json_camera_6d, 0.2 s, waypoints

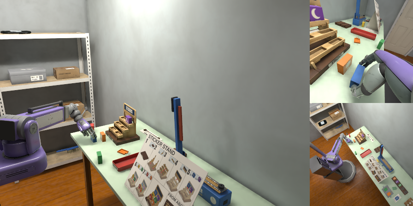R -439 223 1679, 34 79 51, 57 27 -78, 62, tips 15 9 122, 24 85 123, 6 86 123, -9 31 78, -18 32 70. Base. Camera 797, 1 -95 -31
{"arm": {"position": [-0.439, 0.223, 1.679], "rotation": [0.753, -0.552, 0.357, 0.566, 0.267, -0.780], "gripper": 0.062, "thumb": [0.015, 0.009, 0.122], "index": [0.024, 0.085, 0.123], "middle": [0.006, 0.086, 0.123], "ring": [-0.009, 0.031, 0.078], "little": [-0.018, 0.032, 0.070]}, "base": [0.000, 0.000, 0.000]}

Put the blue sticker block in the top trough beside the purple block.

{"arm": {"position": [-0.437, 0.228, 1.682], "rotation": [0.753, -0.552, 0.358, 0.566, 0.266, -0.781], "gripper": 0.055, "thumb": [0.015, 0.011, 0.122], "index": [0.024, 0.078, 0.123], "middle": [0.006, 0.081, 0.123], "ring": [-0.009, 0.031, 0.078], "little": [-0.018, 0.033, 0.070]}, "base": [0.000, 0.000, 0.000]}
